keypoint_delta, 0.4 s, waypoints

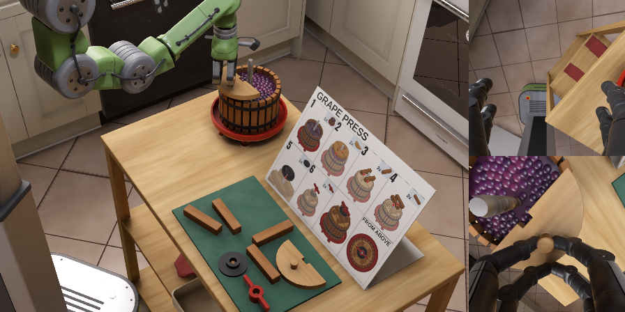R -16 1135 1432, 0 100 -1, -13 -1 -99, 10, tips 18 -14 146, 18 12 146, -18 10 144, -18 -1 143. L -267 1045 1676, 0 100 0, 92 0 -38, 126, tips 18 74 147, 18 -74 147, -18 -74 147, -18 74 147. Base. Camera 1328, 1 71 71, 100 -1 0

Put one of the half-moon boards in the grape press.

R512504508499500490501500510t500514494i500480491m500484492r500515491 L500500500500500501500500501 B500500500
